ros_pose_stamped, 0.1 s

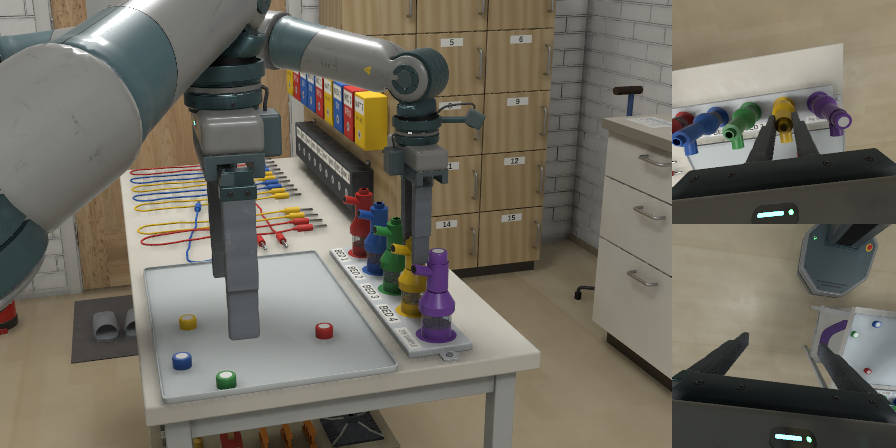R 444 -348 251, 0 0 -100, 0 100 0, 128. L 755 82 107, 1 0 -100, 3 -100 0, 29. Base. Camera 378 -1045 540, 21 93 -31, 97 -23 -1
right_pose: {position: {x: 0.4438, y: -0.3485, z: 0.2509}, orientation: {x: 0.000, y: -1.000, z: 0.000, w: 0.000}}
right_gripper: {position: 0.1280}
left_pose: {position: {x: 0.7547, y: 0.0815, z: 0.1073}, orientation: {x: 1.000, y: 0.017, z: 0.003, w: 0.000}}
left_gripper: {position: 0.0287}
base: {forward: 0.0000, left: 0.0000, turn_left: 0.000}

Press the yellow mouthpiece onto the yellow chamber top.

right_pose: {position: {x: 0.4461, y: -0.3485, z: 0.2504}, orientation: {x: 0.000, y: -1.000, z: 0.000, w: 0.001}}
left_pose: {position: {x: 0.7546, y: 0.0814, z: 0.1078}, orientation: {x: 1.000, y: 0.017, z: 0.002, w: 0.002}}
left_gripper: {position: 0.0003}
base: {forward: 0.0001, left: 0.0000, turn_left: 0.000}
